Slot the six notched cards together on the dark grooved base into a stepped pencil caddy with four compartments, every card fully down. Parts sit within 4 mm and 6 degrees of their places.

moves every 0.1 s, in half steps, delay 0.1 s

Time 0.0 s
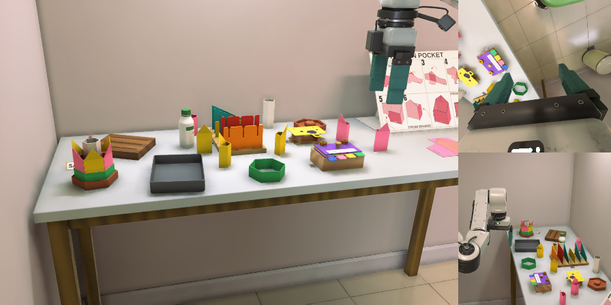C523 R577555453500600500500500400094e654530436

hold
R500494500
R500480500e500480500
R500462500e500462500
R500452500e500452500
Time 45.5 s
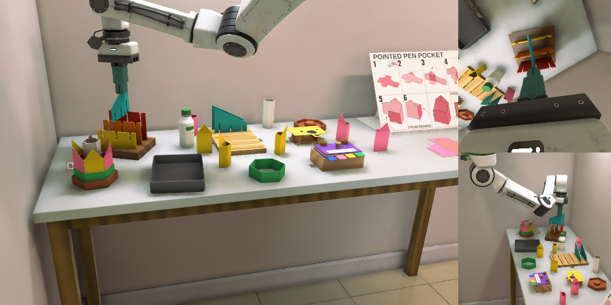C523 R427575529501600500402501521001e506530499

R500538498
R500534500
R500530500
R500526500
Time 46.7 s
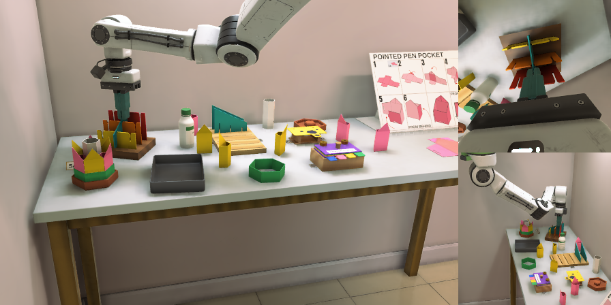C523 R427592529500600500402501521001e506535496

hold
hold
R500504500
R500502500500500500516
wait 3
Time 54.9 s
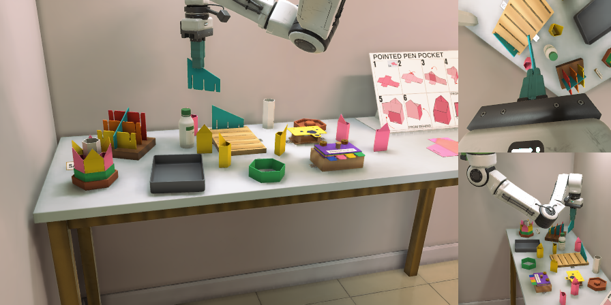C523 R477560545500600500457500410001e549528506

R460500481500540500500
R460500481500540500500
R460500481500538500500
R460498481500538500500e474492506
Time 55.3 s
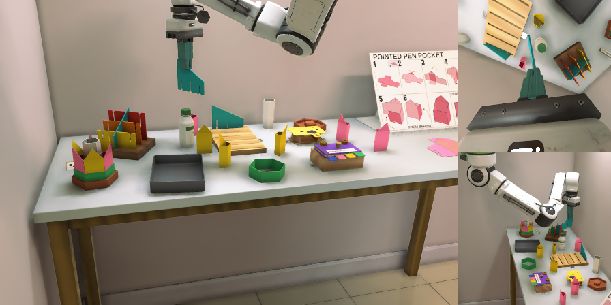C523 R468560541500600500433500425001e542530506

R460498481500538500500e477490508
R460498481500540500500
R458500479500540502500
R460500481500538502500
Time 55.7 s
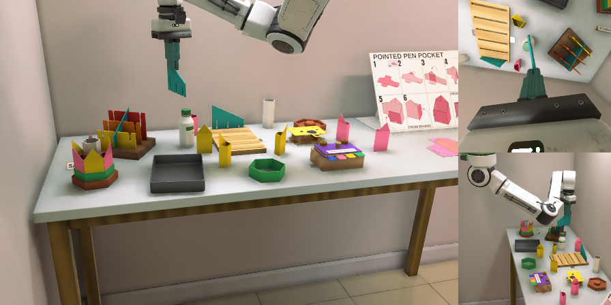C523 R460560537500600500415500447001e536529507

R460500481500538500500
R460500481500538500500e468496498
R460498481500540500500e472486504
R461498483500540500500e472488502
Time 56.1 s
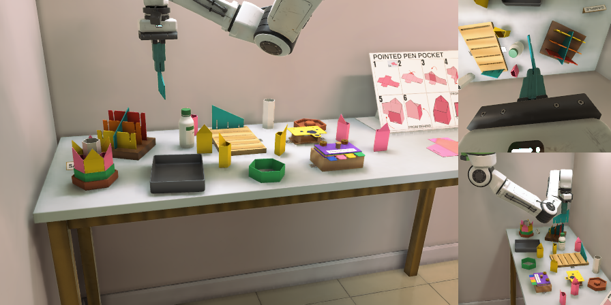C523 R452560534500600500404500472001e528530506

R460500481500538500500
R460500479500538500500
R460504481500540500500
R460510481500538500500
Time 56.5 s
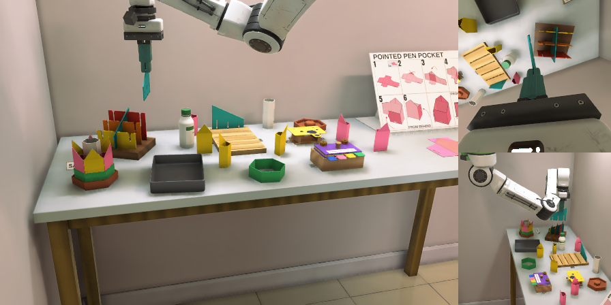C523 R443560530500600500400500501001e522528505

R467528485500532500500
R477542488500522502500
R488542495500512502500
R496530496
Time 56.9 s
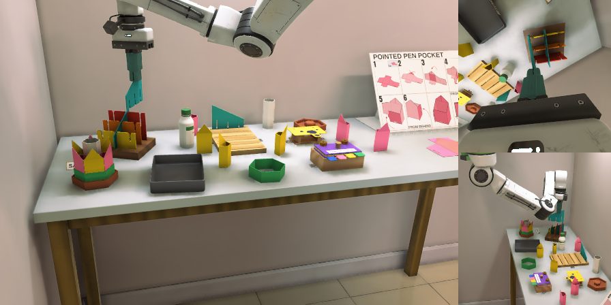C523 R437566527500600499402500521001e516531502

R500516500
R502508500502500500500
hold
R500500500
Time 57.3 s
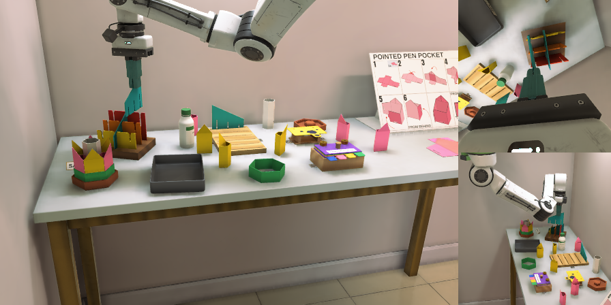C523 R437570527500600500402500522001e516533501

hold
R500498500
hold
R500504500
R500512500
R500524498498500498500
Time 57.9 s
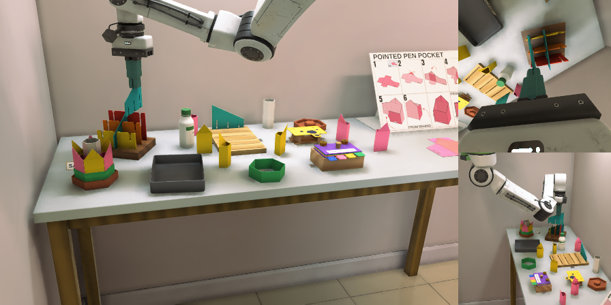C523 R437570527500600500402500522001e516533501

R500534498
R498540498500500500500
R500542500
R500540500
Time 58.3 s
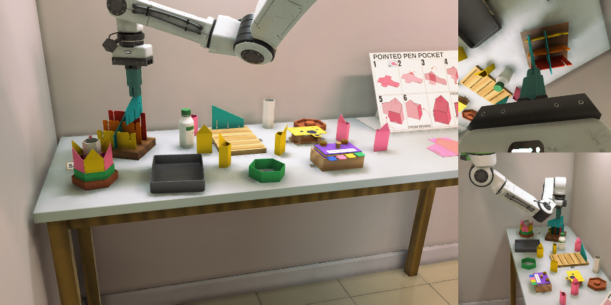C523 R437576527501600499402501522001e516534500

R502534500e499516488
R500530500
R500526500
R500526500
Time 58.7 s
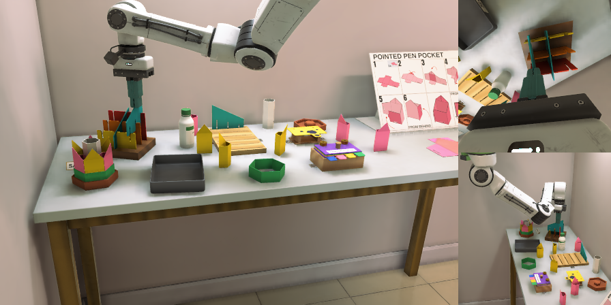C523 R437584527500600500402500522001e516537498

R500526500
R500524500
R500524500
R500522500
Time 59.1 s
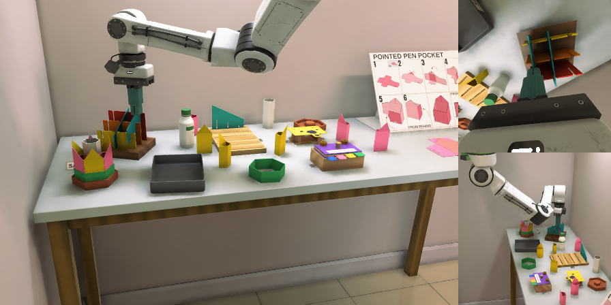C523 R437589527500600500402500522001e516539496

R500518500
R500514500
R500512500
R500508500
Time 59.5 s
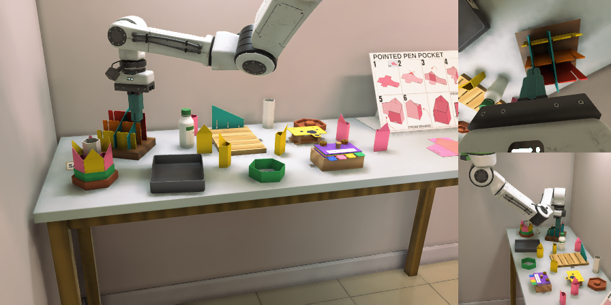C523 R437593527500600500402500522001e516540496

hold
hold
R500504500
R500500500498500500516
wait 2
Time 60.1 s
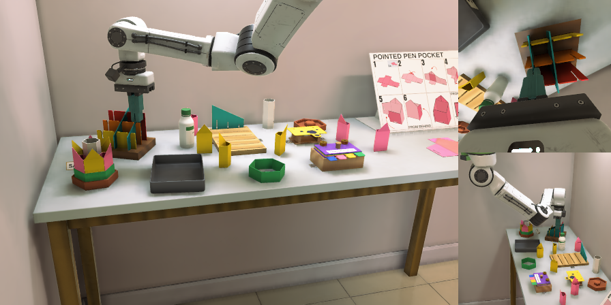C523 R437593527500600500402500522001e516540496

hold
hold
hold
R500496500
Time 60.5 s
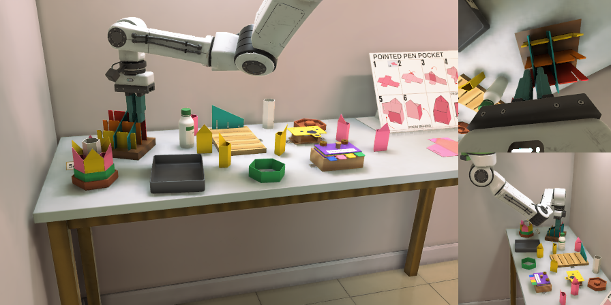C523 R437593527500600499402501522017e516540496

R500488500
R502474500
R504450502502496500500
R510432505502490500500
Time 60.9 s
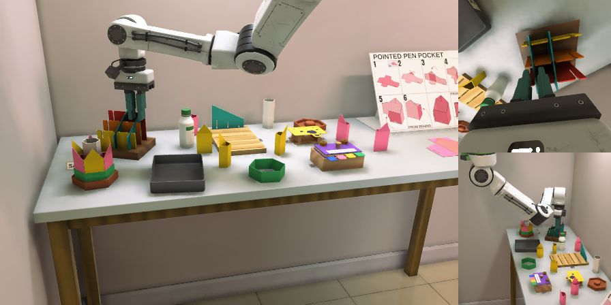C523 R437591527500600499402500522017e516539496

R521436512500480500500
R531450518498470500500
R538468521500464500500e531490516
R538480521500462500500e533494512
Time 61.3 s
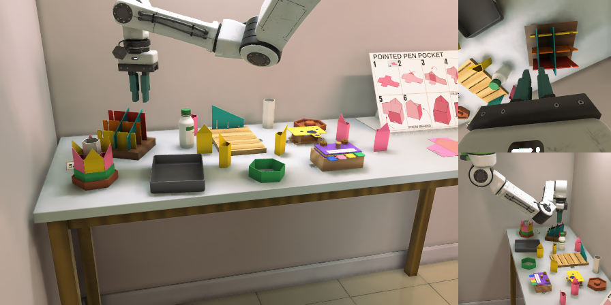C523 R441578529500600500400500509017e520535501

R540492521500462500500
R540496521500462500500
R540500521500462500500
R538500521500462500500
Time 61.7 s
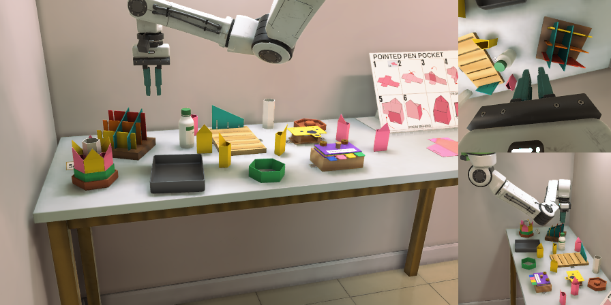C523 R449576533500600500402500481017e528534503

R538500521500462500500
R538498521500462500500
R540498521500462500500
R540500521500462500500
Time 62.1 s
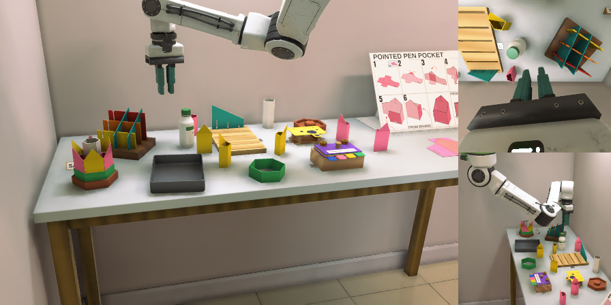C523 R457576538500600500411500455017e535532505

R540500521500462500500
R538498521500462500500
R538500521500462498500
R538500523500462498500
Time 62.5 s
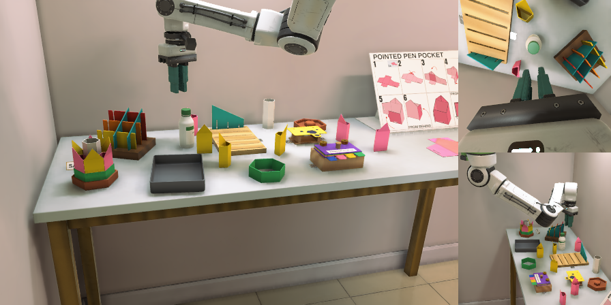C523 R465576542500600500427500432017e542529506

R540500523500462500500
R540498523500462500500e530492502
R538498523500462500500
R536498525500462500500
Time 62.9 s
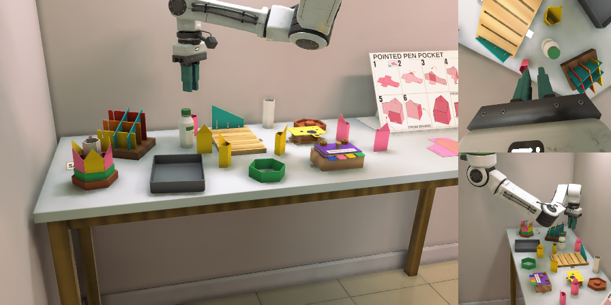C523 R473576547500600500448500414017e549527507

R538500525500462500500e522496498
R538500525500462500500e515508493
R538500525500462500500e518504495
R538500527500462500500e518492501
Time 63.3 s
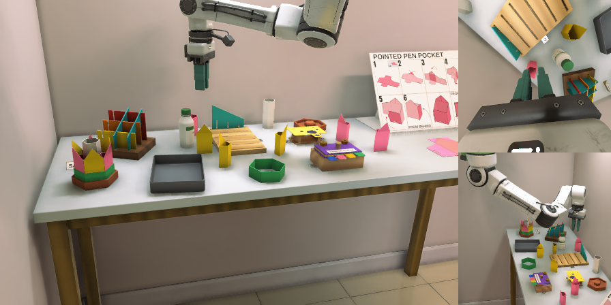C523 R481576552500600500474500404017e553526507

R536500529500462500500e516494499
R537504531500462500500e510504495
R536514529500462500500e510506495
R534526529500464500500e505512492
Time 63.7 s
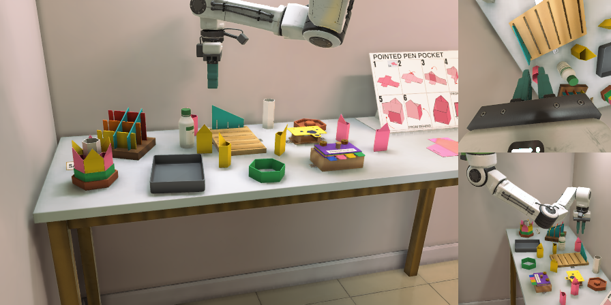C523 R489576558500600500501500400017e557525506

R528548524500470500500e497524486
R519562517500478500500e493528485
R511554507
R504534502502496500500
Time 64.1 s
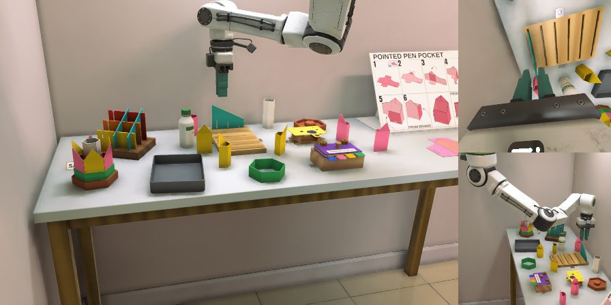C523 R494585563500600499523499403017e556529504

R500516500
R500506500
hold
hold
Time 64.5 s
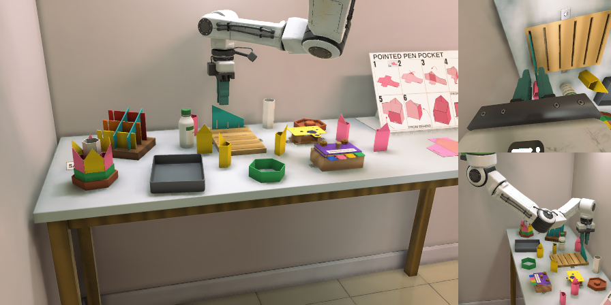C523 R495590564500600500524500403017e556531503

hold
R500504500
R500512500
R500524500
R500530500
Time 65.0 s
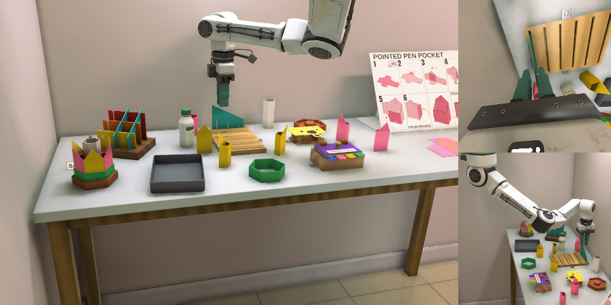C523 R495592564500600500524500403017e556531503

R500526500
R500516500
R500508500
hold
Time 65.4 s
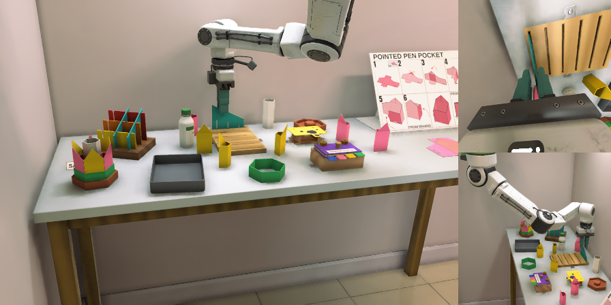C523 R495597564500600500524500403017e555533502

hold
R500498500500500500483
hold
hold
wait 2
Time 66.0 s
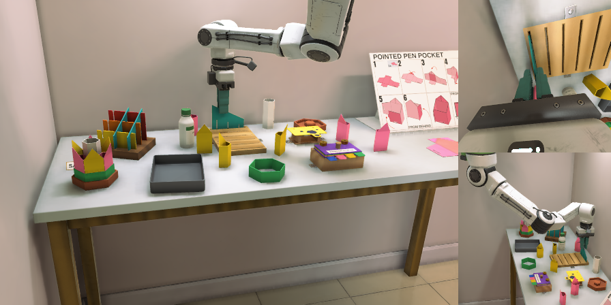C523 R495597564500600500524500403008e555533502

hold
R500498500
R500488500
R500472500500500500500
